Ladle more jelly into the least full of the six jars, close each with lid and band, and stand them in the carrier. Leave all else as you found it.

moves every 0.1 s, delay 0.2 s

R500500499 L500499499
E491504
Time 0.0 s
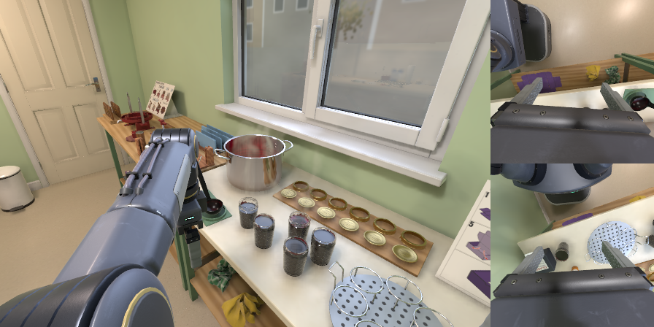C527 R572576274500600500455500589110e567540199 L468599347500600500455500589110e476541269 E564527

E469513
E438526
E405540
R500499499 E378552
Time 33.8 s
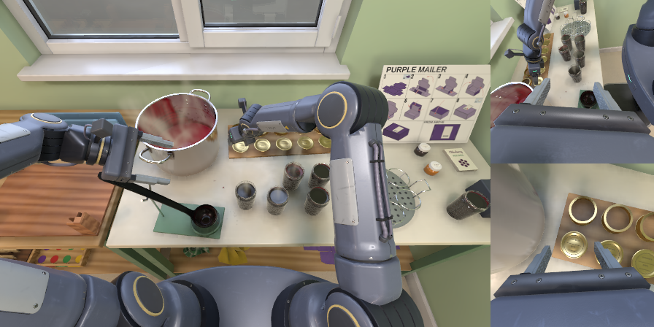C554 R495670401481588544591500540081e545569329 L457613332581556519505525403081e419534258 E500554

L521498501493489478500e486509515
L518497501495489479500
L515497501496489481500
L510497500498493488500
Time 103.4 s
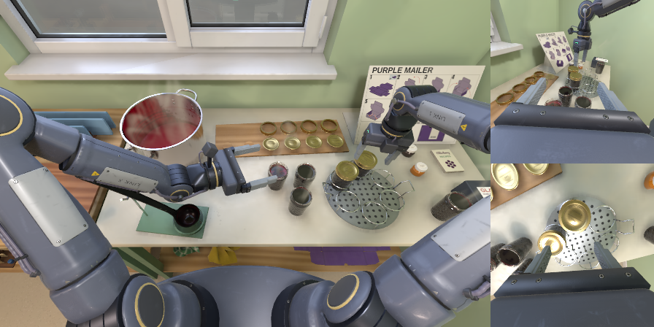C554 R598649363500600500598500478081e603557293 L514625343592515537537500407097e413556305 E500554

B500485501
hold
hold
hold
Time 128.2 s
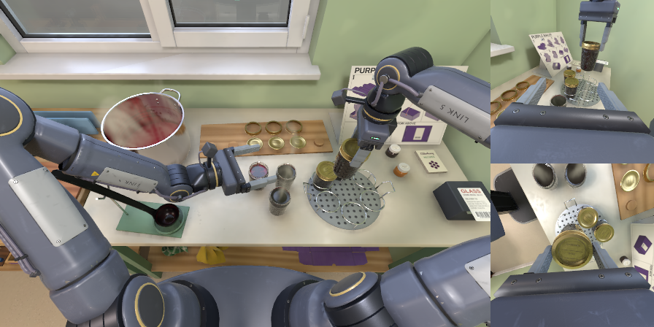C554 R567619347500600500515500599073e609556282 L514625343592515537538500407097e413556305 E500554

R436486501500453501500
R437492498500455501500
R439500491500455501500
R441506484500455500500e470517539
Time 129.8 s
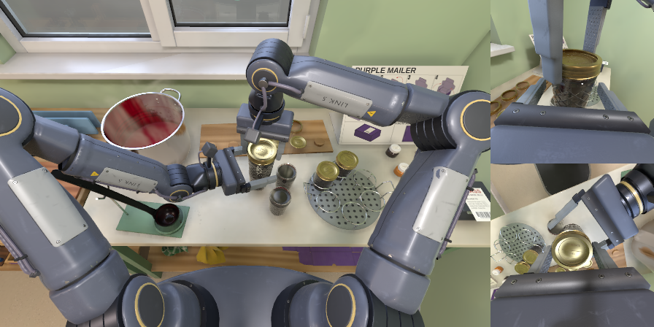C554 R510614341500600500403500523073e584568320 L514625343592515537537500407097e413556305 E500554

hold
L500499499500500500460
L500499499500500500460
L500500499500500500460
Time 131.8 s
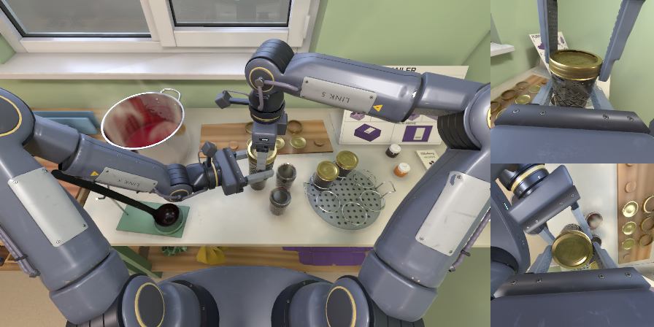C554 R510615341500600500517500599073e581553309 L514625343592515537538499407064e413556305 E500554

R500499499500547500500
R500499499500547500500
R500498499500546500500
R500498500500547500500
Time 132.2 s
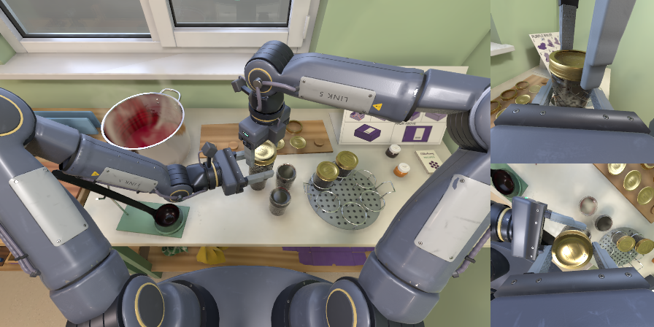C554 R510615341500600500577500564073e579549304 L514625343592515537538499407064e413556305 E500554

R500498500500547500500
R500498500500548500500
R500498499500546500500
R500498499500546500500
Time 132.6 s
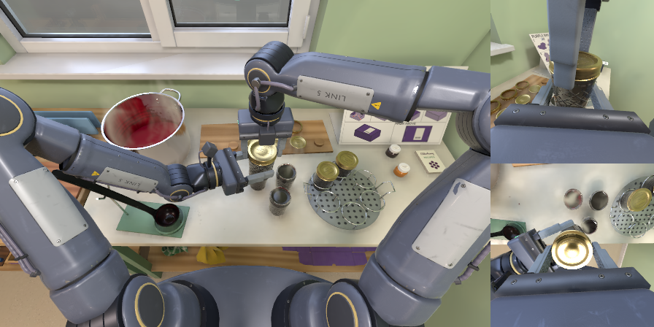C554 R510615341500600500600500500073e576544300 L514625343592515537538499407064e413556305 E500554

R498498499500546500500
R498498500500543501500
R498498501501528501500
R500498501501514501500 L500498501500495500490
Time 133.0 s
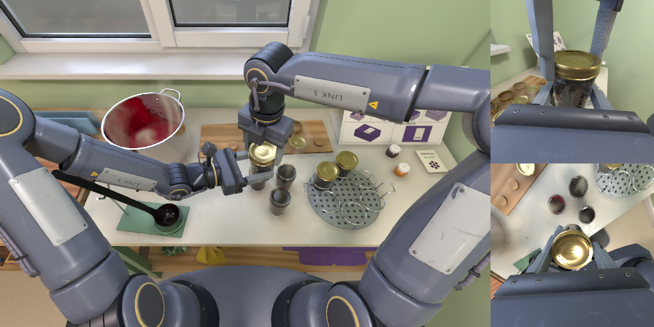C554 R510616341501600500584499446073e573541297 L514625342593514534535500406063e412557306 E500554

L499498500500495500490
L499498500500496500490
hold
hold
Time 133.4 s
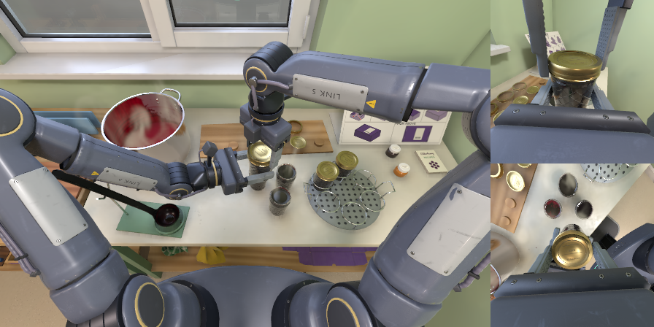C554 R510615341500600499565499424073e572541296 L514625342593515534534500406065e413557306 E500554

L499499500500496500532
hold
L499499500
hold
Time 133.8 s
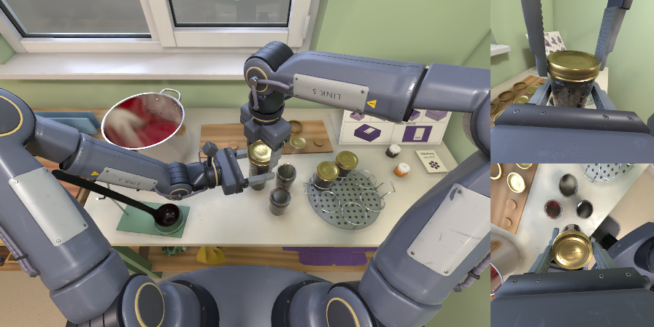C554 R510616341500600500563500422073e572541296 L514625342593515535535500406078e413556305 E500554

R504497500500498500500
R521496507500491500500
R540495513500482500500
R554495516500475500500e526504488
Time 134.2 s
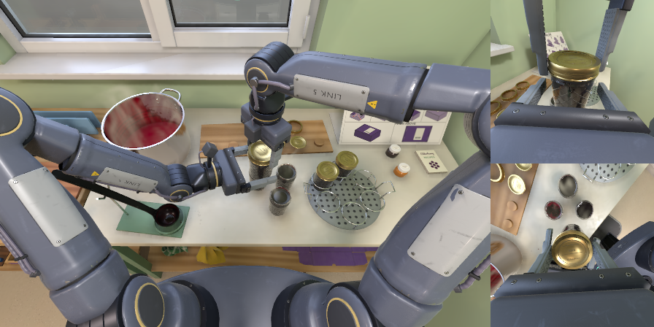C554 R510616341500600500563500422073e572540296 L514625343592515537537500407096e413556305 E500554

R560497515500471500500
R563501514500469500500
R563504512500468499500
R563506511500468499500
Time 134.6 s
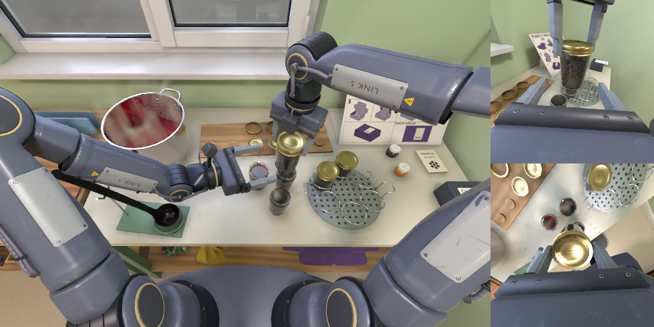C554 R531614348500600500585500448073e582541290 L514625343592515537537500407096e413556305 E500554

R562508511500468500500
R563510511501468500500
R561512510501469500500
R561516510500468500500
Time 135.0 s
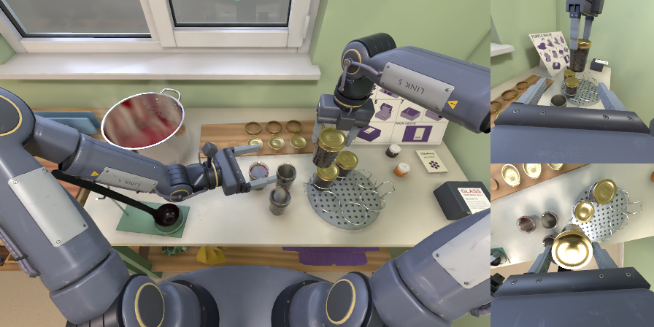C554 R558618354500600499600500493073e591543285 L514625343592515537537500407096e413556305 E500554

R560519510500468500500
R558523510500468499500
R553525509500470499500
R545527507500473500500
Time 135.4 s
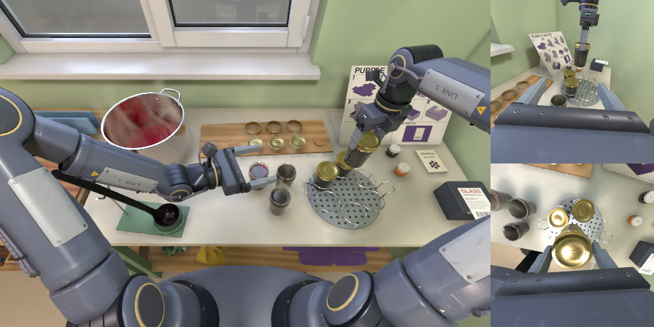C554 R585625360500600500592500538073e599548284 L514625343592515537537500407096e413556305 E500554

R534523506500478500500
R518512503500487500500
R504502500
hold
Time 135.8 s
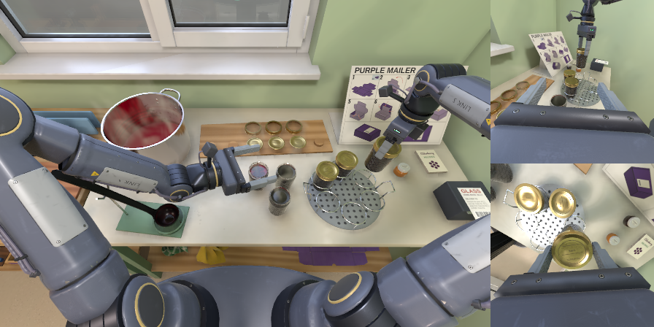C554 R604637363500600499571500571073e607557288 L514625343592515537538500407096e413556305 E500554

hold
hold
hold
R498497499
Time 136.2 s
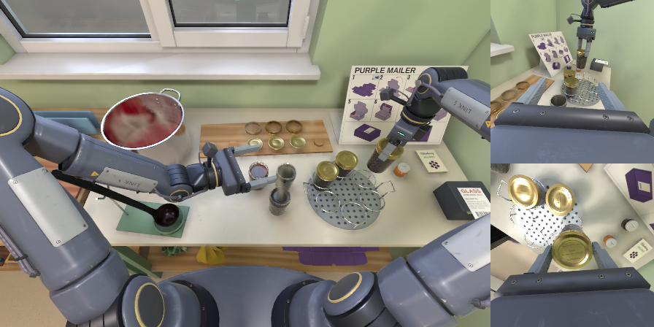C554 R606638364500600499568500573073e608558288 L514625343592515537537500407096e413556305 E500554

hold
R498497499
hold
hold
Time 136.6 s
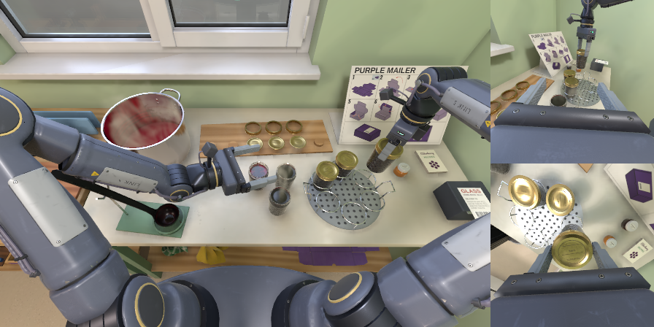C554 R606638364500600499568501573073e608558288 L514625343592515537537500407096e413556305 E500554

R499500499
R498511498
R497523497
R497532498
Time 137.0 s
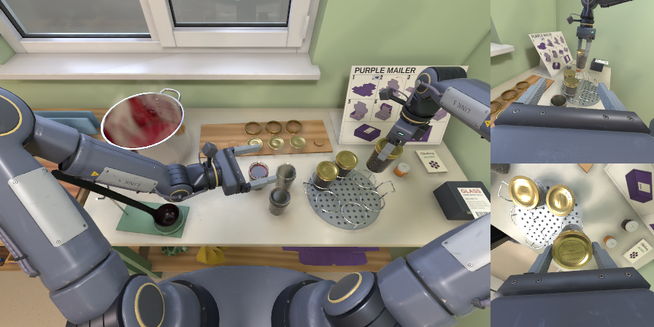C554 R605638364500600499568500573073e608558288 L514625343592515537537500407096e413556305 E500554

R498536499
R499535499e510518509
R499531499
R499524499
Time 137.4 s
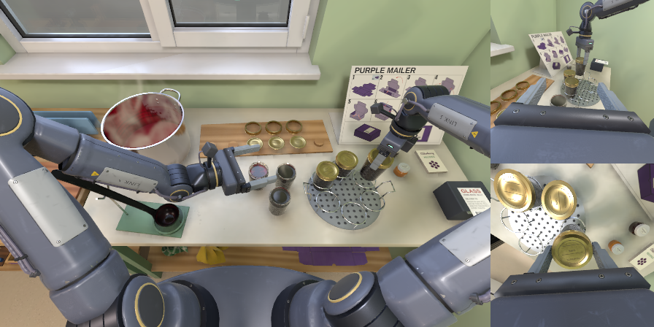C554 R605650363500600499568500573073e610563291 L514625343592515537537500407096e413556305 E500554

R499518499
R499512499
R499507499
hold
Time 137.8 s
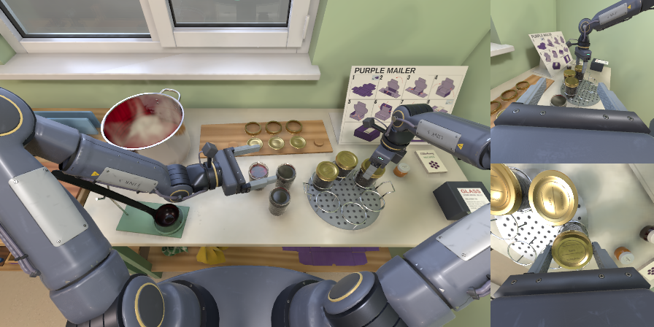C554 R605663363500600499568501573073e613570294 L514625343592515537538500407096e413556305 E500554

hold
hold
hold
R500499499
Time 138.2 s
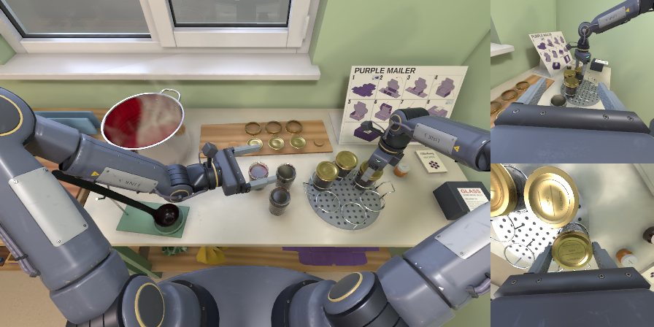C554 R605667364500600500568500573073e613571295 L514625343592515537537500407096e413556305 E500554

hold
hold
R500500499500500500510
R500500499500500500508
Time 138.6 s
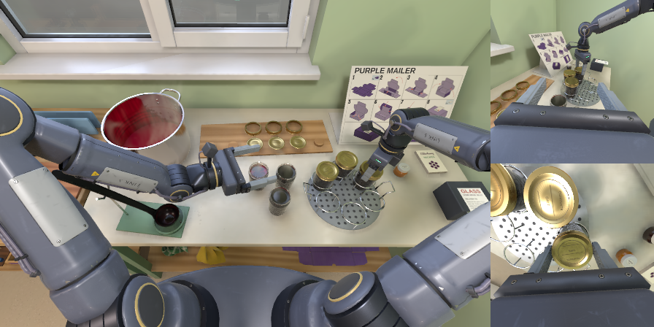C554 R605667364500600500568500573073e614571295 L514625343592515537537500407096e413556305 E500554

hold
hold
R499497499 L496499498
R499486498 L480499495
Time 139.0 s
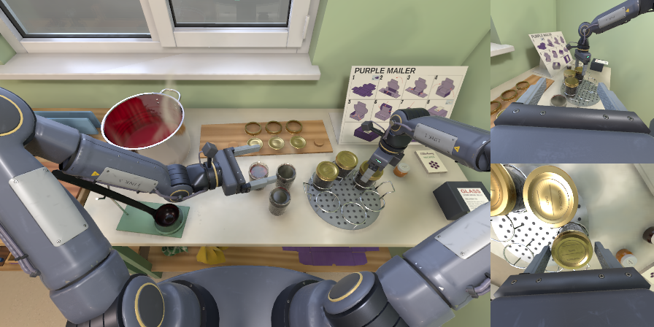C554 R605667364500600500568500573081e614571295 L514625343592515537537500407096e413556305 E500554

R497475500501500500500 L461499492
R487473509503500503500 L445499489
R475478521506500506500 L439500488
R464487531509500509500 L438500488
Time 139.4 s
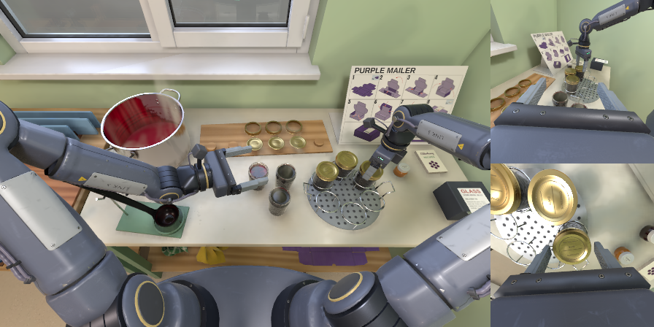C554 R605662364500600500568500573081e613568293 L506625341592515537538500407096e408554299 E500554

R456493538511500511500 L440500489
R453499542512500512500 L448500490
R452503543512500512500 L459500492
R453508542512500512500 L478499495
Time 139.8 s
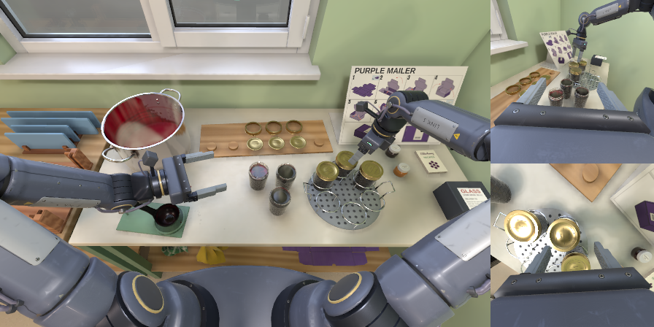C554 R591656376487599512568500573081e612570297 L480625336592515537538500407096e403549283 E500554

R454513541512500512500 L492499498
R456519538512500512500
R460523535512500511500
R467524529511501510500
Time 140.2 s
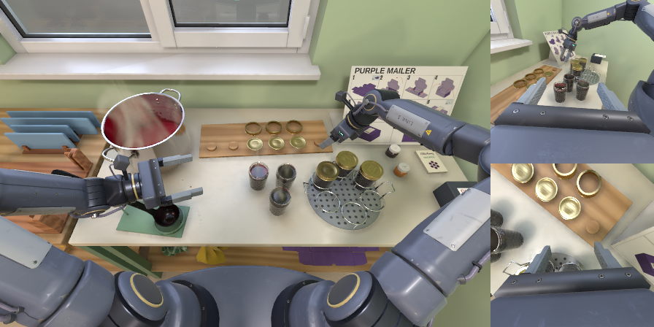C554 R570659394470591527568500573081e611580307 L469625334592515537538500407096e402547278 E500554

R476522521508501508500
R487514511505500505500
hold
hold
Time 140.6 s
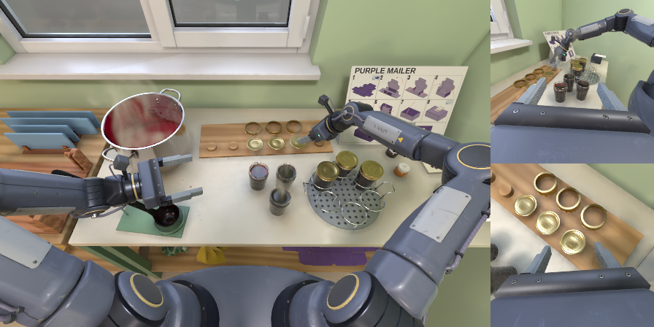C554 R556669407457581540569500573081e609594315 L469625334592515537538500407096e402547278 E500554

hold
hold
hold
hold
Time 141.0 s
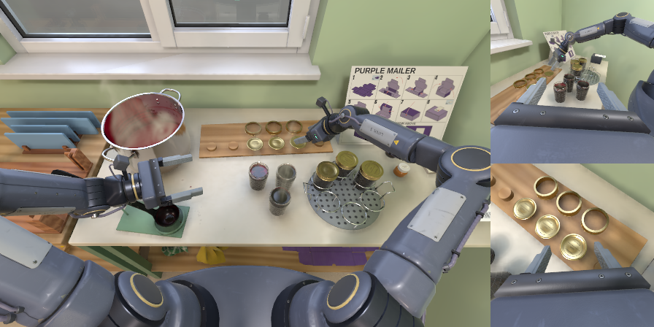C554 R554670408456580541568500573081e609597316 L469625334592515537537500407096e402547278 E500554

R501500499 L500500500
hold
hold
hold
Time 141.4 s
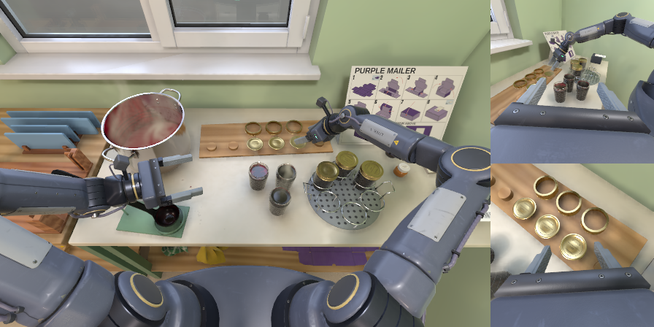C554 R555670408456580541568500573081e609597316 L469626334592515537538500407096e402547278 E500554

R493510506
R487520511
R489522508
R496518502 L500499499
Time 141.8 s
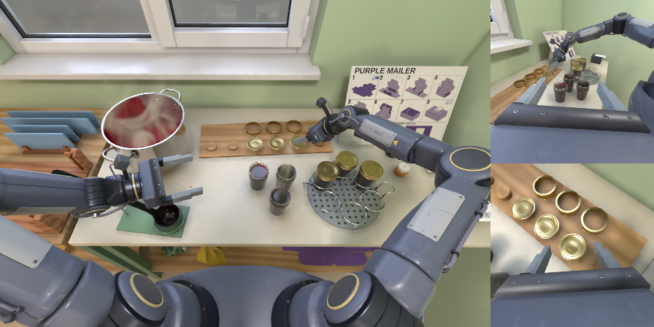C554 R554672409456580541568500573081e608598317 L469626334592515537537500407096e402547279 E500554

R500513499
R500509499
R500505499
hold
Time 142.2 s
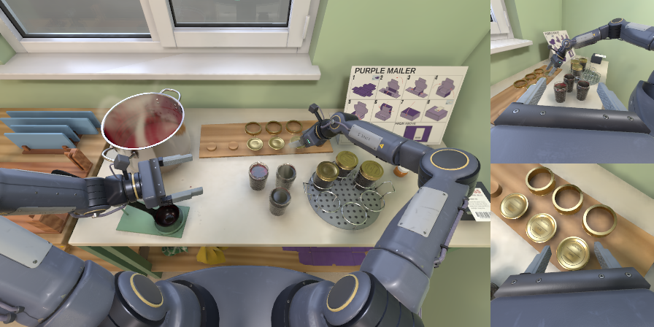C554 R551681411456580541568500573081e606604320 L469625334592515537538500407096e402547278 E500554

hold
hold
hold
hold
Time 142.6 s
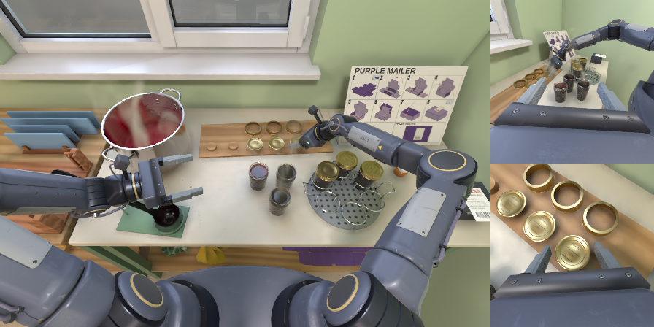C554 R551682411456580541568500573081e606605320 L469625334592515537538500407096e402547278 E500554

hold
hold
R500498500500500500482
hold
